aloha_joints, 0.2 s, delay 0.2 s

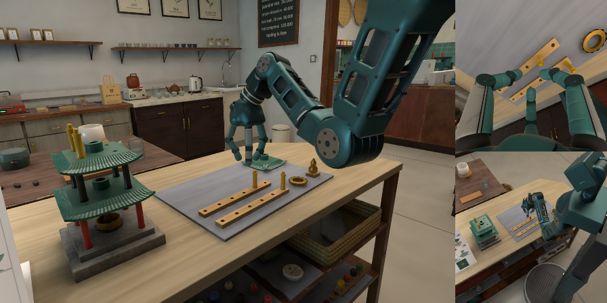R joints 42 13 112 23 -91 152, 407 -235 118, 0 1 -100, -99 10 0, 36, tips 0 -26 152, 22 13 152, -23 13 152. Torso joints 758. Base. Camera 164 429 360, 40 -87 -30, -91 -40 -4
[0.731, 0.223, 1.959, 0.394, -1.586, 2.646, 0.24, 0.000, -0.026, 0.152, 0.022, 0.013, 0.152, -0.023, 0.013, 0.152, 0.758, 0.000, 0.000, 0.000]

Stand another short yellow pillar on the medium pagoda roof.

[0.786, 0.195, 1.888, 0.387, -1.490, 2.604, 0.24, 0.000, -0.026, 0.152, 0.023, 0.013, 0.152, -0.023, 0.013, 0.152, 0.758, 0.000, 0.000, 0.000]
